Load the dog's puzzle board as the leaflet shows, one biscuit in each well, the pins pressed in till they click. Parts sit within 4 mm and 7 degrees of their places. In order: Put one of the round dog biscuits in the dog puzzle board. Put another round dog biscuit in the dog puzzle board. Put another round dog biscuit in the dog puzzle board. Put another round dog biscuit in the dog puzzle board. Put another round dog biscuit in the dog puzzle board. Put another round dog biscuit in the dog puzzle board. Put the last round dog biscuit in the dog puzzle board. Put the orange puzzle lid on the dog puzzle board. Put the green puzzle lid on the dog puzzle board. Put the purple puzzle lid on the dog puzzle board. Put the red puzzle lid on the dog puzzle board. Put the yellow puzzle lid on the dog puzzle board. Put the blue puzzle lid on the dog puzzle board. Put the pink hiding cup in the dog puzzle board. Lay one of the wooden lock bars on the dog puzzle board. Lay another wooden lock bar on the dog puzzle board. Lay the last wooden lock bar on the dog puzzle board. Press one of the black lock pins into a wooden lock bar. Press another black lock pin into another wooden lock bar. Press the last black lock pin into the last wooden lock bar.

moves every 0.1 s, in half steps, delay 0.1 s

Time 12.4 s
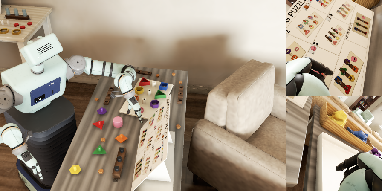C538 R380781469500600500572500431061t513489603i513589604m505537562e289744487 L488781559500600500428500569061t513511603i513411604m505463562e476767644

L498480501t500495501i500505501
L499462503t500489501i500511501
L499442503t500488501i500512501
L502422503t500487500i500513500
L507402503t500488500i500513500e505448478
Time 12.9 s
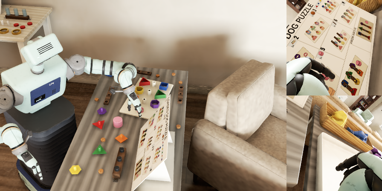C538 R380781469500600500572500431061t513489603i513589604m505537562e289744487 L489769559500600500428500569041t513498605i513424605m505463562e477759642

L511388503t500489500i500506500e504442472
L518382506500502500500t500494500i500505500e501436471
L526384508t500496500i500503500e497436472
L538390512t500493499i500510499m500500499e494442471
L552398515499500498500t500501500i500501500m501500500
